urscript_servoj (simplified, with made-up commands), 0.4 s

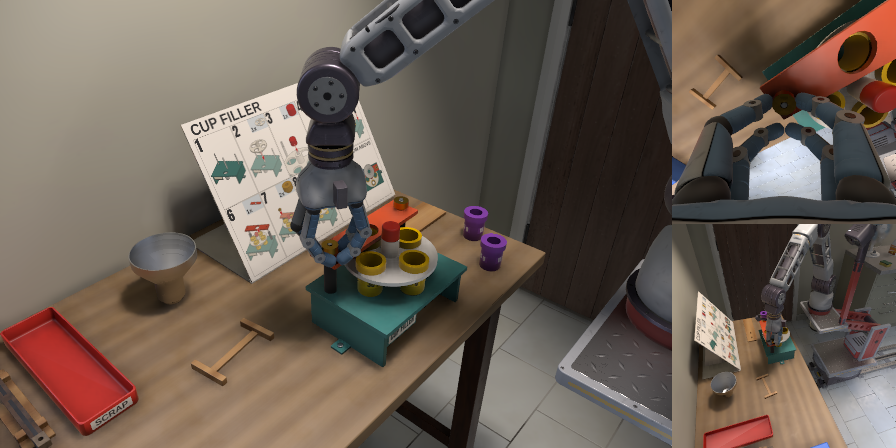R joints -39 25 104 0 51 160, 707 336 162, 0 0 -100, -52 -86 1, 23, tips 18 -19 147, 18 20 147, -18 9 143, -18 -8 143. Torso joints 374. Base. Camera 236 836 657, 57 -61 -55, -74 -68 -1
servoj([-0.6848, 0.4393, 1.8170, -0.0028, 0.8905, 2.8008])
rq_move(209)
set_thumb([0.018, -0.019, 0.147])
set_index([0.018, 0.020, 0.147])
set_middle([-0.018, 0.009, 0.143])
set_ring([-0.018, -0.008, 0.143])
set_torso([0.374])
set_base([0.000, 0.000, 0.0000])

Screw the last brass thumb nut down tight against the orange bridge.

servoj([-0.6658, 0.4157, 1.8558, -0.0066, 0.8707, 1.9425])
rq_move(186)
set_thumb([0.018, -0.026, 0.146])
set_index([0.018, 0.025, 0.147])
set_middle([-0.018, 0.020, 0.145])
set_ring([-0.018, -0.020, 0.145])
